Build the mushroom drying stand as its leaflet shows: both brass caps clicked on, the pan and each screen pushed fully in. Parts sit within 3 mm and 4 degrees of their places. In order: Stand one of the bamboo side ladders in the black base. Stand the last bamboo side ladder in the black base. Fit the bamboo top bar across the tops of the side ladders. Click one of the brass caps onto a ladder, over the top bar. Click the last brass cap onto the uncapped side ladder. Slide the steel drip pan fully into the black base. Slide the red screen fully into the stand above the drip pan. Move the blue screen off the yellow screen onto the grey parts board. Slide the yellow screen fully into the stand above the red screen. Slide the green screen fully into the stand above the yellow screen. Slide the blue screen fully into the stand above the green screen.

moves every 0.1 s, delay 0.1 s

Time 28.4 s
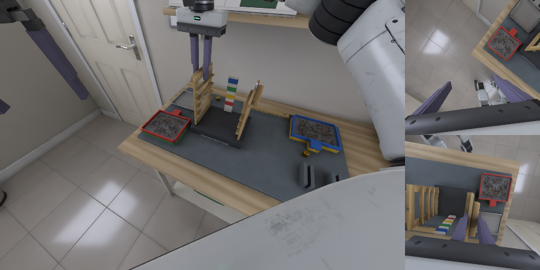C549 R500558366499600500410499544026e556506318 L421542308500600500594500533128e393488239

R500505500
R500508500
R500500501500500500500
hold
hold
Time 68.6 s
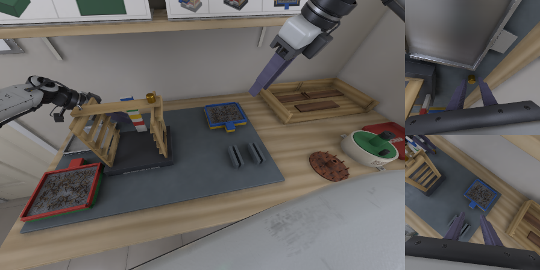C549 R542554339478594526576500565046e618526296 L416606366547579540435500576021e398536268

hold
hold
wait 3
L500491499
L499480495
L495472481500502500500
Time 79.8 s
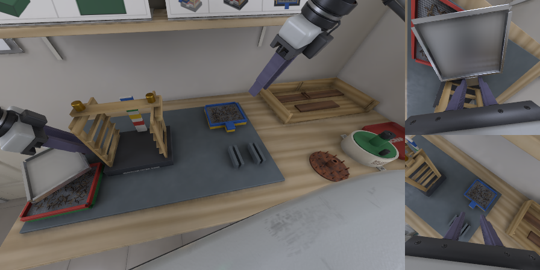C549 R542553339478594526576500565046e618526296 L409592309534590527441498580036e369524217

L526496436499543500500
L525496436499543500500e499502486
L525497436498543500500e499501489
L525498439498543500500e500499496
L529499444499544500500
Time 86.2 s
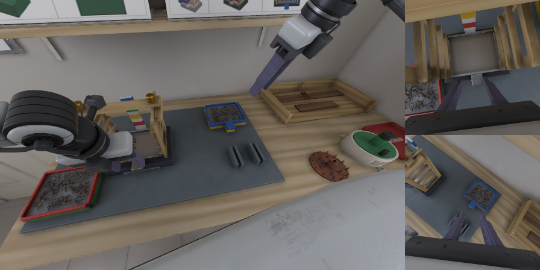C549 R542554339478594526576500565046e618526296 L443595299495597526598500520063e382514246

L464490483
L452489482
L445490488499499500500e480508447
L443491498
L443494511499499501500
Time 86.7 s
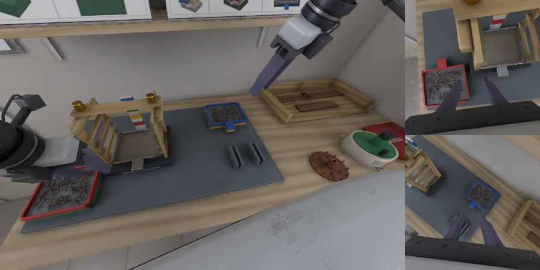C549 R542554339478594526576500565046e618526296 L417590293496597525598499520063e371518220

L446498520499499501500
L453502523
L463504521
L475505516
L486506511
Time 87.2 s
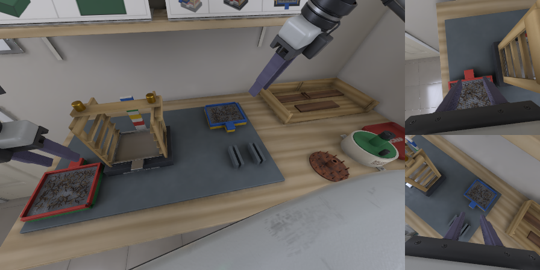C549 R542554339478594526576500565046e618526296 L394591304495597524598500521063e370522218

L494504506
hold
L500500500500499500500
hold
hold
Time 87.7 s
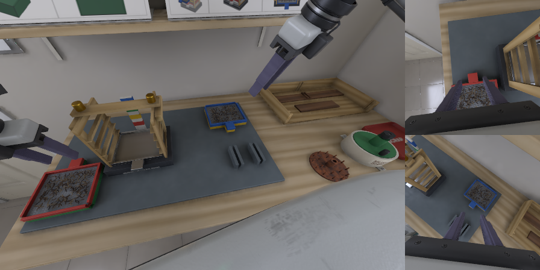C549 R542554339478594526576500565046e618526296 L392592305495597524598500522063e370522218

L501510503
L501520506e501502507
L499524507e501501507
L499522506e501504508
L500518504
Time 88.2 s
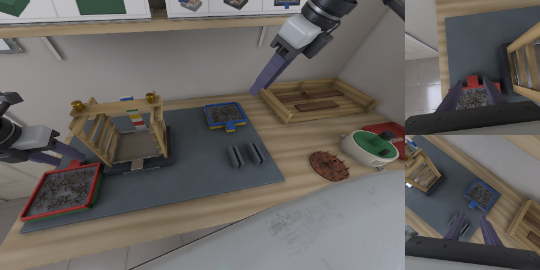C549 R542553339478594526576500565046e618525296 L392601307495597524598500522063e370523222

L500513503500500500460
L499507502500500500460
L499503501500500500460
hold
L500500500500500500460
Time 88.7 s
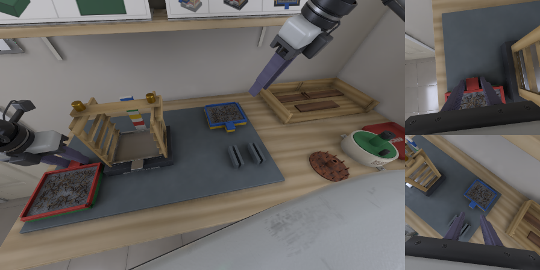C549 R542554339478594526576500565046e618526296 L392605308495597523598500522035e370525223

L500500500500500500490
L500500500500500500490
L500500500500500500490
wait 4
L501490499500497500500
L503482497500493500500
L506481489500482500500
L509485480500471500500
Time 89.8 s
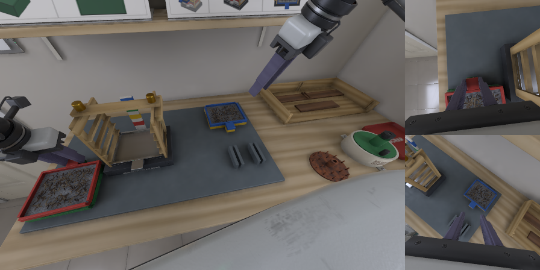C549 R542554339478594526576500565046e618526296 L393600307493597523595500530035e370523222

L509488473500464500500
L508491469499460499500e501492497
L508493467499459499500e501492498
L508495464499459500500e501495499
L511496462500459500500e500496497
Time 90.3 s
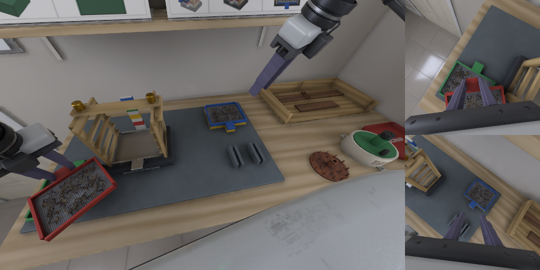C549 R542553339478594526576500565046e618526296 L397595291479597513552500586035e370520220

L514496461500459499500e501496498
L517496462499459499500
L521497462499459499500
L526497464499459499500
L530497466500458499500e503493507
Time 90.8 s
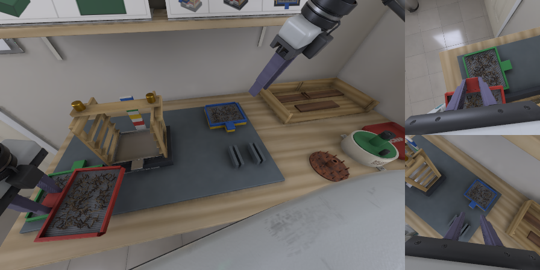C549 R542553339478594526576500565046e618525296 L407593270476597495476499597035e371518220

L535497470500458499500e505490511
L539498475500459499500e507490516
L544498483499459499500e509489523
L547497491500459499500e512487527
L550497500500459499500e516487531
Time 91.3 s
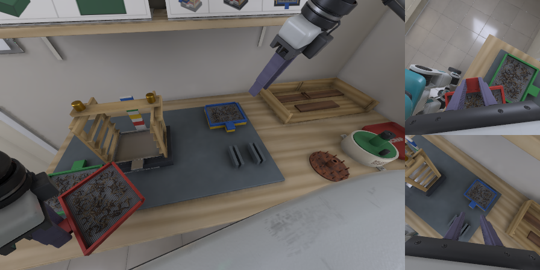C549 R542553339478594526576500565046e618525296 L428591256487597480415499552035e376511231

L552497507500459499500e518487532
L548497515500463499500e520489531
L542498519501469499500e519491526
L530499517501479499500e514494518
L518500513501488499500e508497511
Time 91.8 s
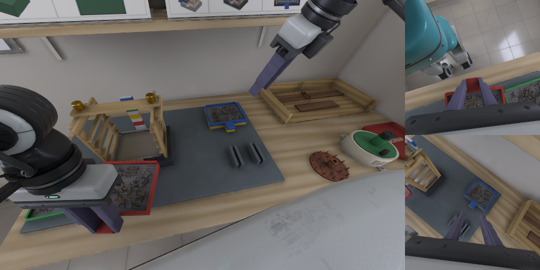C549 R542553339478594526576500565046e617525296 L452590262502597475401499488035e386505247

L508500508501494499500e503499505
hold
hold
hold
L500500500
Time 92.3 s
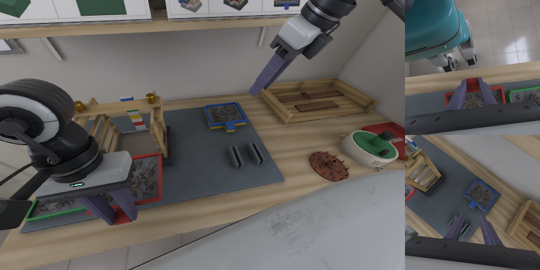C549 R542554339478594526576500565046e618526296 L456590264505597477402500480035e387505248

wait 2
L498500512
L495501526
L493501535
L492500539
L492500541
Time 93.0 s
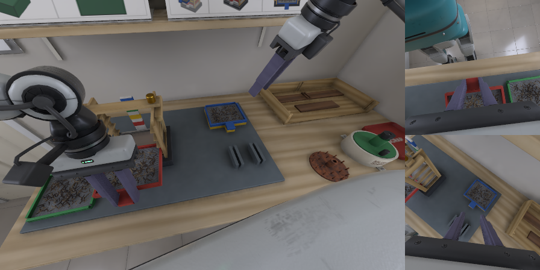C549 R542554339478594526576500565046e618526296 L453590278505597476402500480035e390508253

L492500540
L493501536
L494501531e511501511
L495501525
L496500520
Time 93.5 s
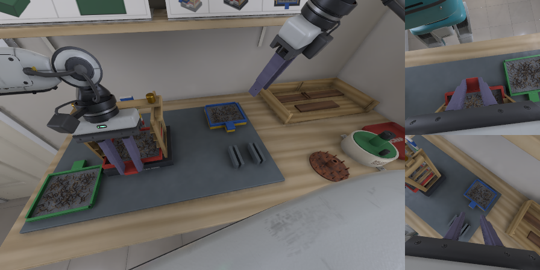C549 R542553339478594526576500565046e617525296 L449590297505597476402500481035e395510260

L497501514
L498501510
L499500506
hold
hold
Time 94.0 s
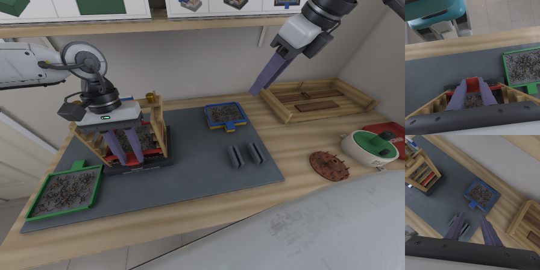C549 R542553339478594526576500565046e618525296 L448591302505597476402500480035e397511262

hold
hold
L500500500500500500527
hold
hold
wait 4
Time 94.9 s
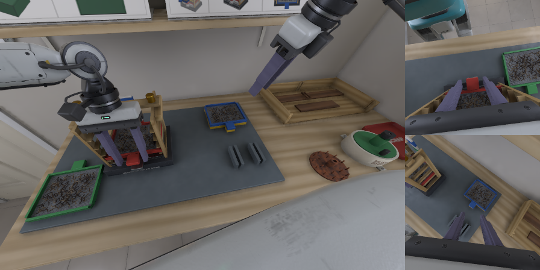C549 R542553339478594526576500565046e618525296 L448591302505597476402500480062e397511262

hold
R497510503500503500516 L496490498
R494522507499507499500 L491481494
R491536510498515498500e494504508 L484479483
R488546512497522498500e488503513 L476482470
R487551512496525498500 L468485458
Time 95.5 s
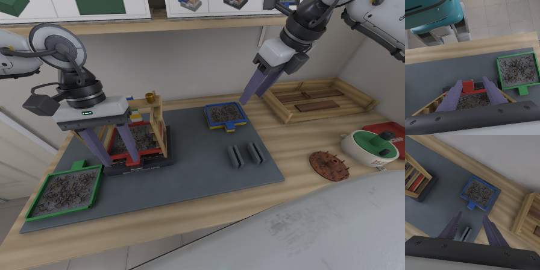C549 R538568343486595527588500547062e614527300 L441582294505597477402500480062e390507253

R488551510497525499500 L464489451
R490545508498519499500 L462491449
R491536507499512500500 L461492449e472507441
R494525506500506500500 L458492451
R497515504 L457491454
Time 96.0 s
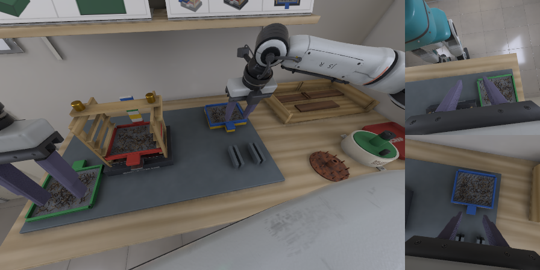C549 R533591348496597526598500518062e607533307 L420577267505597478402501480062e373511221

R498506503 L460491460
L465491467
R501500500 L474493476
L484495485
L493497493
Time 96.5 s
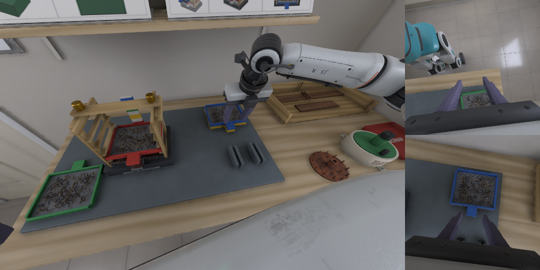C549 R532592348496596526598500518062e607533307 L404573251505597477402501480062e369521200

L498499499
hold
hold
R499510503499500500500
R497519505
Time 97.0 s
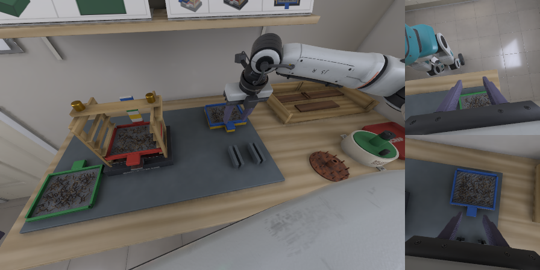C549 R532594349496597526598500518062e606534307 L404573251505597477402500481062e369521200

R497523506
R498522506
R498517505
R499511503500500500460
R500506502500500500460
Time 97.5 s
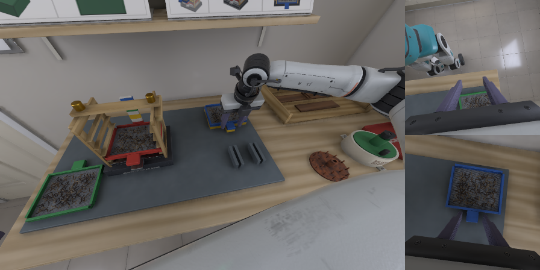C549 R531604351496597525598500518062e604538309 L404573251505597476402500480062e369521200

R500503501500500500460
R500501501500500500460
R500500500500500500463
R500500500
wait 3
R500492500
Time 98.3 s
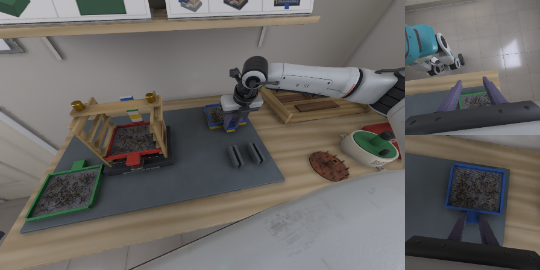C549 R531605352496597525598500518035e604538309 L404573251505597476402500480062e369521200

R498485497
R492484487
R485487474
R478490462e490494508
R473495454e483494511
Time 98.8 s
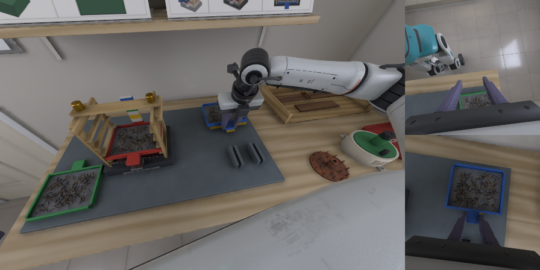C549 R525598341496597525598500518035e602535310 L404573251505597476402500480062e369521200

R470500451e476498515
R469504451e469501516
R470507451e463503517
R471508453e460503516
R475509459
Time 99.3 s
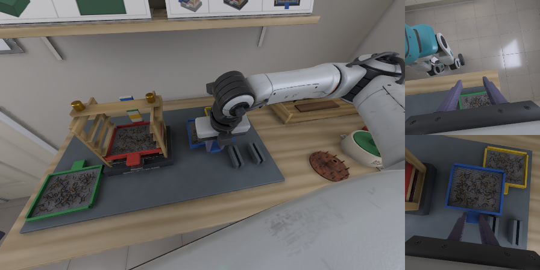C549 R508600314496597525598500518035e583535319 L404573251505597476402500481062e369521200

R480510467
R487510479 L500500500
R493509488
R497505495
hold
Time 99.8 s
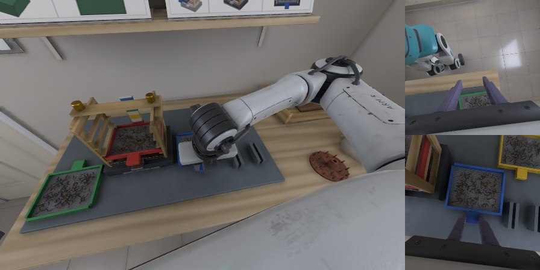C549 R502605304496597525598500518035e571539322 L403573251505597476402500481062e369521200

hold
hold
hold
R500504500
R499507500
R499508500
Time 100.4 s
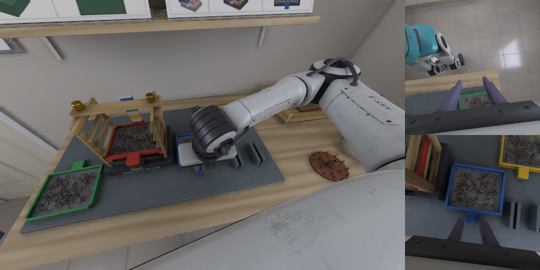C549 R502606304496597525598500518035e571540322 L403573251505597477402500480062e369521200

R500507500
hold
hold
hold
R500500500501500500527
hold
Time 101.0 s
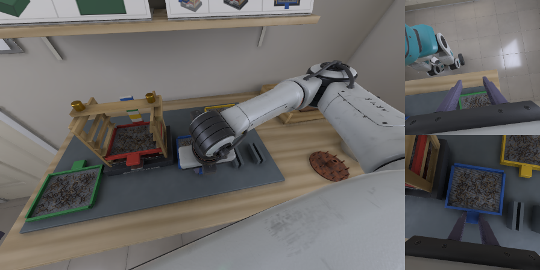C549 R502608304496597525598500518035e571541322 L404573251505597477402500480062e369521200

hold
hold
hold
hold
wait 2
R502495502499500500500
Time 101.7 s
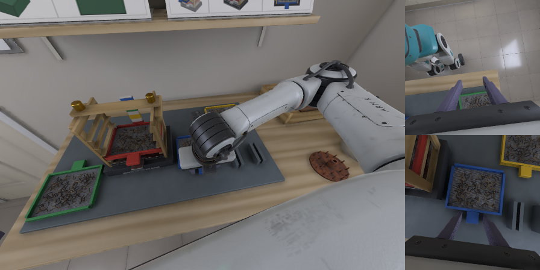C549 R502608304495597526598500518062e571541322 L404573251505597477402500480062e369521200

R504490504
R506489507499500500500
R509490512498500500500
R515488522496500499500
R522486532494500499500
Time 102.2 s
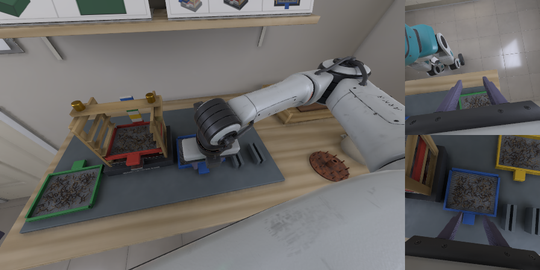C549 R505603308496597523598500518062e580537320 L404573251505597477402500480062e369521200

R529486542492500498500
R533487548490500498500
R534489550490500498500
R534491550491500498500
R530494546494500498500
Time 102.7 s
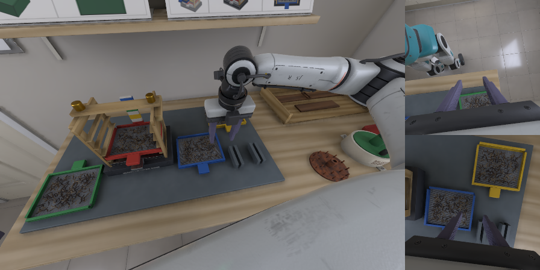C549 R522596333499600505598500518062e597535313 L403573251505597477402500480062e369521200

R524497540497500499500e502497498
R516501529e499496500
R509504518
R503503508
R500501503
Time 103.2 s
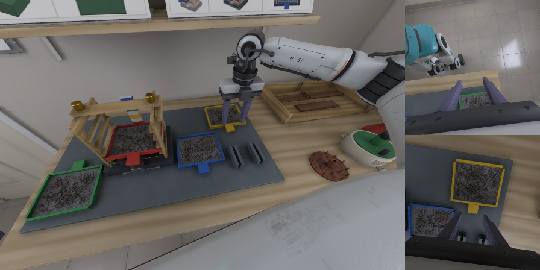C549 R532596349500600500598500518062e598534313 L404573251505597476402500480062e369521200

hold
hold
hold
R499510501
R499521502499500500500
R499525502499499499500
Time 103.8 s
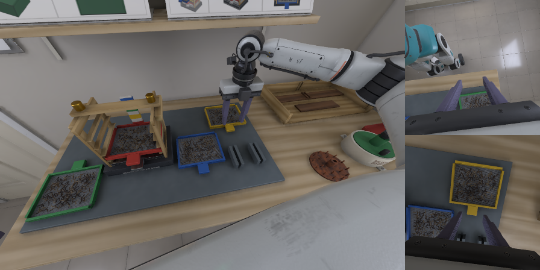C549 R532599350500600501598500518062e597536313 L404573251505597477402500480062e369521200

R498523502
R499518502
R500512502500500500460
R500507502500500500460
R499503501500500500460
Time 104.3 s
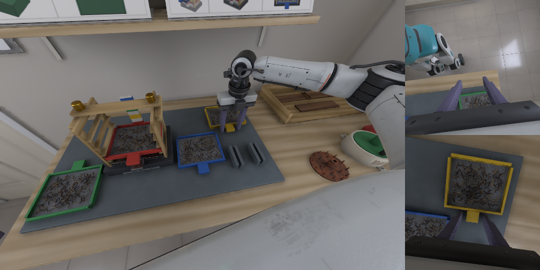C549 R531609351501600500598499519062e596539314 L403573251505597477402500481062e369521200

hold
R500500500
R500500500500500500460
R500500500500500501490
R500500500500500501490
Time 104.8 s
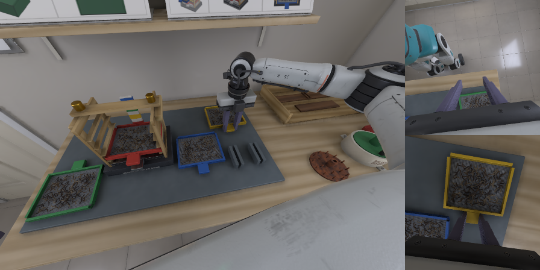C549 R531609351501600500598499519035e596539314 L404573251505597477402500480062e369521200

R500500500500500500490
hold
hold
R501491498
R500482492
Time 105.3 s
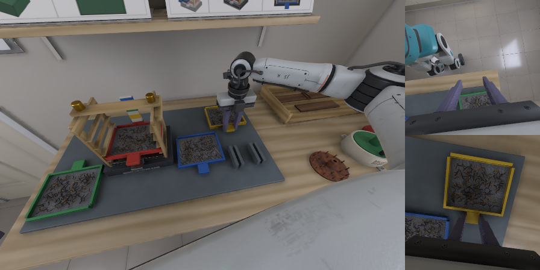C549 R531609351501600499598499519035e596539314 L404573251505597476402500480062e369521200

R499477476
R498477459
R495478448
R492479443
R489482441e501490499
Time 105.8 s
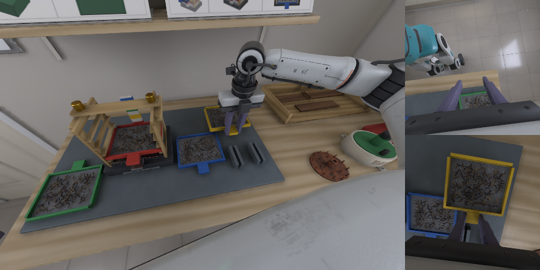C549 R529597332500600501598499519035e601535311 L403573251505597476402500480062e369521200

R485484441
R481485441
R478486442
R474488443
R470489445
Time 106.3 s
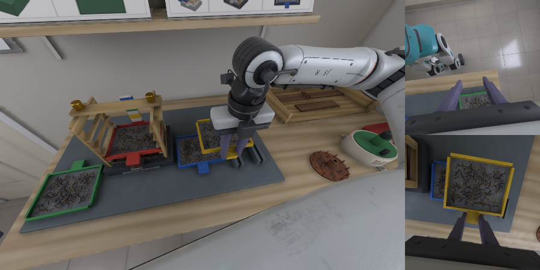C549 R520588300501600501598499519035e590529317 L403572251505597476402500481062e369521200

R465490447
R461492450
R456494454e427481505
R451495459
R447496464
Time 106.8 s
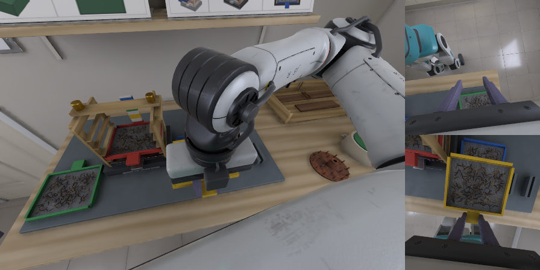C549 R499584273501600500598499519035e551520321 L403573251504597476402500481062e369521200

R443496471
R440497480
R439498489
R444498497
R453499504
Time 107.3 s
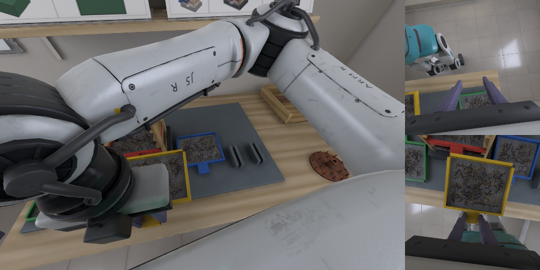C549 R468583262502600500598498519035e522517311 L404573251504597476402500481062e369521200

R467500507
R480500507
R490500505
hold
hold
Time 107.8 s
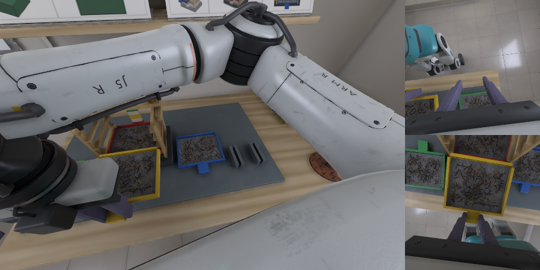C549 R456582265501600500598499519035e517518308 L404573251505597476402500481062e369521200

hold
R500500500
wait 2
R497499512500499501500
R494499525499499501500
R493500535
R492500540
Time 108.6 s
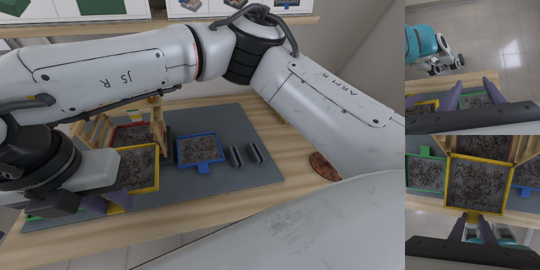C549 R454582272500600498598501520035e520519311 L403573251505597477402500480062e369521200

R492500541
R492500540
R493500536
R494501531
R494501525
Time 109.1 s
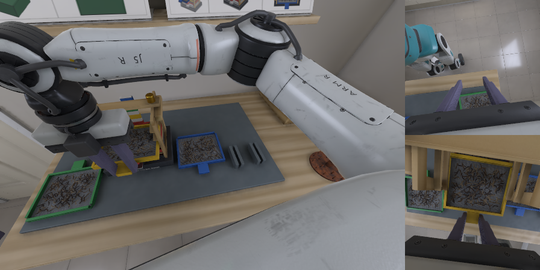C549 R450583293500600498598500520035e523521313 L404573251505597477402500480062e369521200

R495502519
R497502514
R498501510
hold
hold
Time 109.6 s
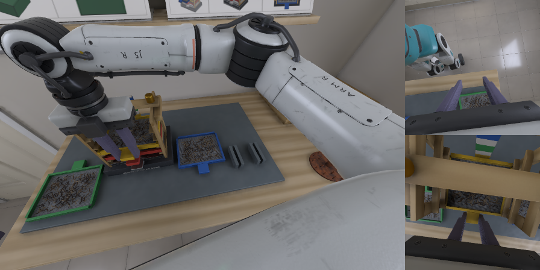C549 R448583302500600499598500520035e522521313 L403573251505597477402500480062e369521200

hold
R499500500
hold
hold
R500501500499499500527
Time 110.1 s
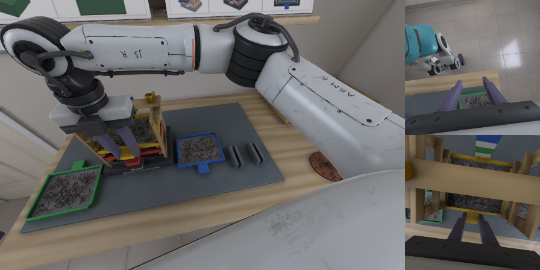C549 R448583302500600499598500519035e522521313 L403573251505597477402500480062e369521200

hold
hold
hold
hold
hold
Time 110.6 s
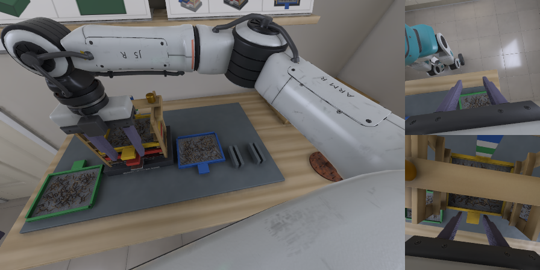C549 R448583302500600499598500520062e522522313 L404573251505597476402500481062e369521200

hold
hold
hold
R504489499 L498505511502500500500
R511478498 L495511524505500501500
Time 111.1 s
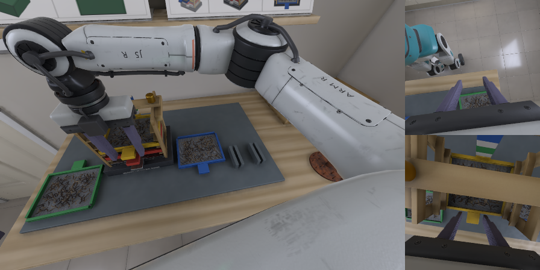C549 R449581302500600498598500520062e523521313 L403574253505597478402500480062e369521201

R525475500 L491518538511499503500e500497508
R539479503 L488522549516499504500e500498507
R551486505 L487522556520499504500e499503505
R560493505 L486521559522499504500e499505505
R564498505 L486520559520499504500e500502511
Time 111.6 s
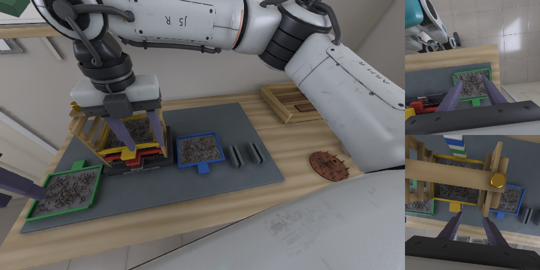C549 R471572303499600499598501520062e545516320 L397585280499600507402500479062e369521206

R565501506 L488518557517499504500
R564503507 L491517549512499503500
R564504507 L493515538
R565505508 L495512526
R564505510 L498509516
